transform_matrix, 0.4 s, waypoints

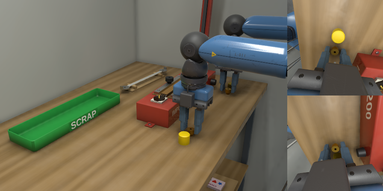R 407 -121 25, 0 0 -100, 100 1 0, 30. L 401 216 27, 0 0 -100, 100 2 0, 30. Camera 122 881 428, 50 -77 -40, -84 -54 -1
right matrix: -0.012 1.000 0.000 0.407 1.000 0.012 -0.001 -0.121 -0.001 0.000 -1.000 0.025; gripper: 0.030
left matrix: -0.017 1.000 0.001 0.401 1.000 0.017 -0.004 0.216 -0.004 0.001 -1.000 0.027; gripper: 0.030

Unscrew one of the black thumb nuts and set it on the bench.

right matrix: 0.459 0.888 0.000 0.402 0.888 -0.459 -0.001 -0.124 -0.001 0.001 -1.000 0.059
left matrix: 0.484 0.875 0.002 0.422 0.875 -0.484 0.000 0.180 0.001 0.002 -1.000 0.079; gripper: 0.037
